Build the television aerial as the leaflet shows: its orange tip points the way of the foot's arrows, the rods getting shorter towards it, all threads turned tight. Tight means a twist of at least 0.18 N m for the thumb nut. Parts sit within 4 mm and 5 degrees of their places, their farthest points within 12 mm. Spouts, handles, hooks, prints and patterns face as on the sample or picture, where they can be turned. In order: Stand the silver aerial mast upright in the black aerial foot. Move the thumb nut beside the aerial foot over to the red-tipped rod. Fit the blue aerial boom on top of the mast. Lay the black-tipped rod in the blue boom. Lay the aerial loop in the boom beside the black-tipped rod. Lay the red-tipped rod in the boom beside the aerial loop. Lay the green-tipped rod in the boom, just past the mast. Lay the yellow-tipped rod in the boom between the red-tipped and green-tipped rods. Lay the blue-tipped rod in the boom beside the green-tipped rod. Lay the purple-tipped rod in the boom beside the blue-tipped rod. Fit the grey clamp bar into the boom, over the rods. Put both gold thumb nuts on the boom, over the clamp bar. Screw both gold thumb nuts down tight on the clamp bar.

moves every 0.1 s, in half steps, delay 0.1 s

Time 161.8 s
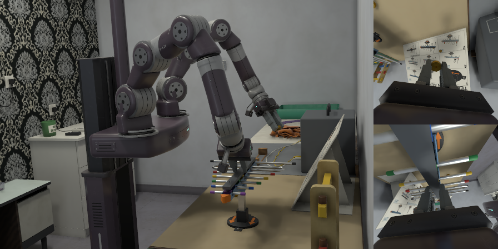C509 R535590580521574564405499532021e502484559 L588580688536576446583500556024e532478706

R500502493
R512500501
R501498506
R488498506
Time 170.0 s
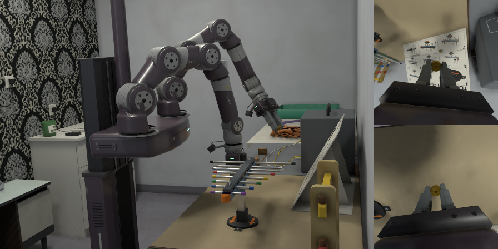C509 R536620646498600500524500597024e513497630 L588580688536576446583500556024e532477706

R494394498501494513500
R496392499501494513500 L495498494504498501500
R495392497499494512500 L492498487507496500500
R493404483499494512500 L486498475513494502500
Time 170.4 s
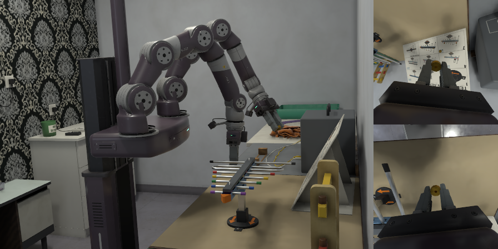C509 R536595646489599501520502598024e506482624 L587581687537578449582499557024e531476704

R490420466499494512500 L480500466518490503500
R489444443500494510500 L473500454524486504500
R486466419500494507500 L466500444530484506500
R483482402499492504500 L462500439531482505500
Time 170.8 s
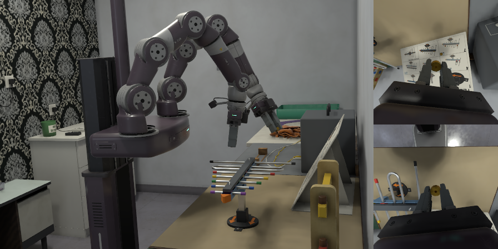C509 R534583637483598501516502599024e501474615 L584581679538585464577493563024e526471692

R483494392499492504500 L459500437529480503500
R482498390499494502500 L457498433527478507500
R482500390497494500500 L455498429524474507500
R483500388498494499500 L455500422521472508500
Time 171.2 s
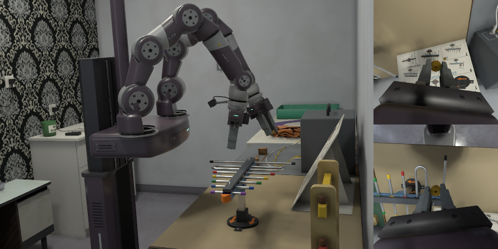C509 R531581615481598501511501599024e499471604 L575581665537592490567481572024e519467677

R483498388500494497500 L451500417516472509500
R484498386499492494500 L446502413511470512500
R483500388497492493500 L444500409504470515500
R483500388497494490500 L442500408497470518500
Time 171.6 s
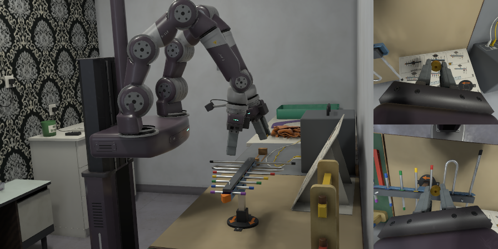C509 R529581591484599501506500600024e496469592 L565581647531595509551476583024e517467661

R485498389497494490500 L444502409493472520500
R485498389497494490500 L447502412489474522500
R487498390496494488500 L450502414486474524500
R488502399496494488500 L456504423484476523500
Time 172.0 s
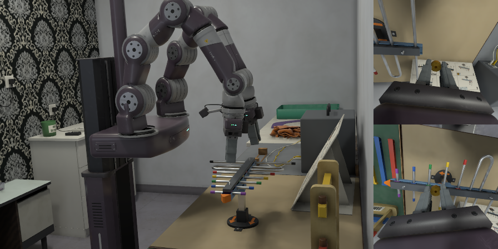C509 R526582567491600501502499600024e492468580 L554582628515598510534486593024e515470651

R488504409495494489500 L462506432483480520500
R491508430496496492500 L472508449487486515500
R493510454497496493500 L484508467490490510500
R497508476 L494508484
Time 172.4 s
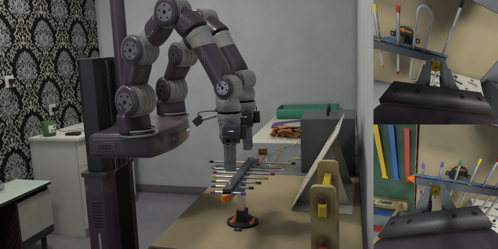C509 R524583549498600500499500600024e491470572 L546583614501600502522498597024e516473647

R499504492 L501506496
R499502502
hold
hold
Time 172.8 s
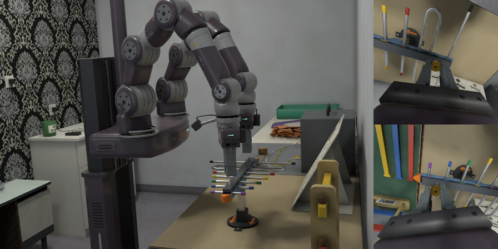C509 R524585547499600499498501600024e491471571 L546585613500600500521500598024e517474646

L500500503
hold
R499498502
hold
hold
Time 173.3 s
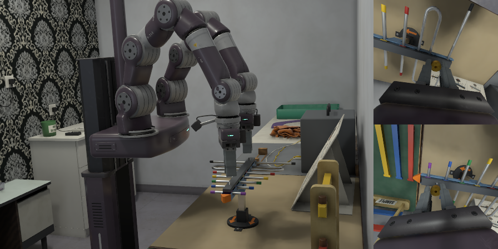C509 R524585547499600499498501600024e491471571 L546585613500600500521500598024e517474646

hold
L498498503
R498498506 L499498504
L499498504
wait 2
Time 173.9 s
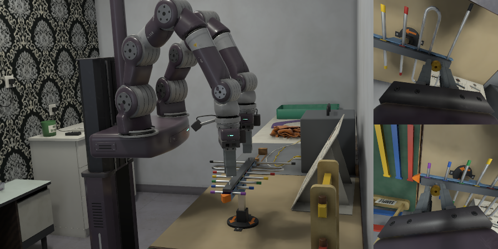C509 R524585548499600499498501600024e491471572 L546585613500600500521500598024e517474647

R498500503 L500502503
R498504503 L502506504
R497508505502500501500 L505512506498500499500
R497512505 L507516507
R497514505503500500500 L507516507
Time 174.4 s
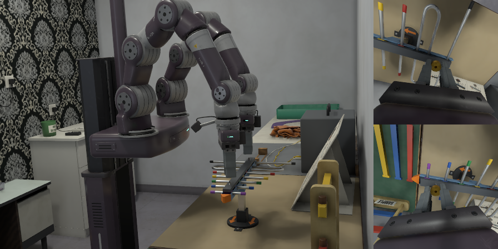C509 R524586548499600500498500600024e492472571 L547587614500600500521500598024e518475646

R498514506 L504516505
R498510503 L500514503
R498508503 L499510502
R499508504 L499504504501500498500
